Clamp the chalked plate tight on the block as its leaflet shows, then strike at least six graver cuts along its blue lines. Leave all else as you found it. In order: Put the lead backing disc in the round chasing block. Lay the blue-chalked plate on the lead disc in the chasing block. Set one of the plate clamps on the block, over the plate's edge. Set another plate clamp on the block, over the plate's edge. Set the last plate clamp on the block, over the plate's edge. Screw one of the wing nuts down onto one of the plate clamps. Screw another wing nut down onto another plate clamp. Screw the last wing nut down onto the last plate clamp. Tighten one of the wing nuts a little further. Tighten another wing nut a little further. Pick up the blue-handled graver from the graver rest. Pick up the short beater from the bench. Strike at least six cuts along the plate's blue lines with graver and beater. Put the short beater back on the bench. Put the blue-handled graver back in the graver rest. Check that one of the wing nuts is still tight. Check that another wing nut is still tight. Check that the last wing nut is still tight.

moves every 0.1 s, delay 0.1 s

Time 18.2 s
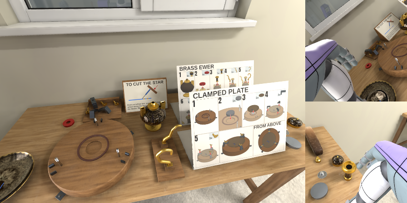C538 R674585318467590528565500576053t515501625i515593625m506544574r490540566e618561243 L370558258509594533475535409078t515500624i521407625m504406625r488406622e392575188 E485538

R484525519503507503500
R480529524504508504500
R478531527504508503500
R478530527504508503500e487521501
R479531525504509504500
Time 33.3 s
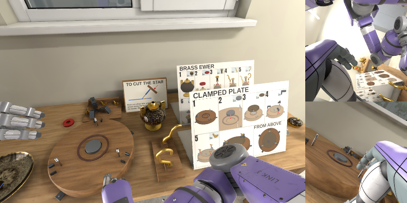C538 R470610286472584546468446578049t515503624i515591625m506543574r490540566e550585292 L438550292560568543420547537078t515500624i521407625m504406625r488406622e395579234 E485538

B503509501
B505513502
B507517503
B508520503
B509523504
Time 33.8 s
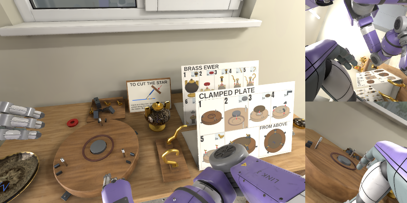C538 R470610286472584546468446578049t515503624i515591625m506543574r490540566e550585292 L438550292559568543420547537078t515500624i521407625m504406625r488406622e395579234 E485538

B511527504
B512530505
B513531505
B514534506
B514536506
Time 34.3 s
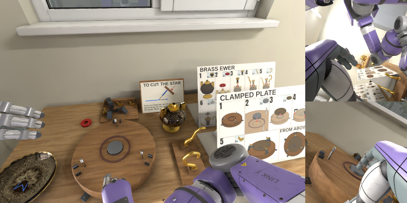C538 R470610286472584546468446578049t515503624i515591625m506543574r490540566e550585292 L438550292560568543420547537078t515500624i521407625m504406625r488406622e395579234 E485538

B514537506
B515538506
B516539506
B516539506
B515537506
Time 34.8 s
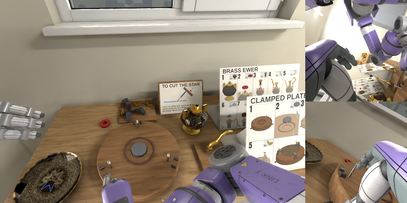C538 R470609286472584546469446578049t515503624i515591625m506543574r490540566e549585292 L438550292559568543420547537078t515500624i521407625m504406625r488406622e395579234 E485538

B515537506
B514537506
B514535505
B513533505
B512530505
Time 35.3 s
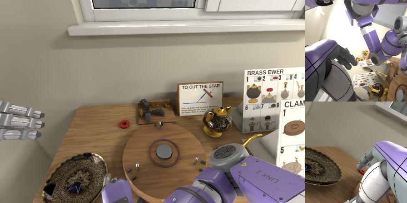C538 R470610286472584546468446578049t515503624i515591625m506543574r490540566e550585292 L438550292560568543420547537078t515500624i521407625m504406625r488406622e395579234 E485538

B511528505
B510525504
B509521503
B507518503
B506514502
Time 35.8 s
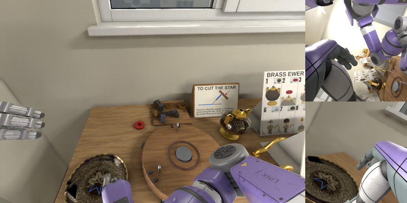C538 R470610286472584546468446578049t515503624i515591625m506543574r490540566e550585292 L438550292560568543420547537078t515500624i521407625m504406625r488406622e395579234 E485538

B504510502
B503507501
hold
hold
hold
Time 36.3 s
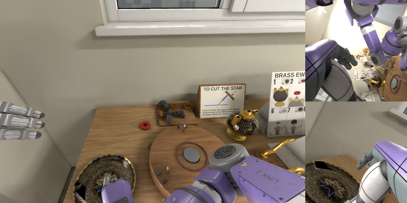C538 R470610286472584546468446578049t515503624i515591625m506543574r490540566e550585292 L438550292560568543420547537078t515500624i521407625m504406625r488406622e395579234 E485538

E500502
E504519
E511545
E517569
E519575
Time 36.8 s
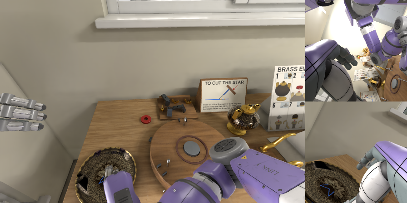C542 R471608287473584547470446579049t515503624i515591625m506543574r490540566e551584292 L439548293560568542420547538078t515500624i521407625m504406625r488406622e395577236 E486542

E514558
hold
hold
hold
hold
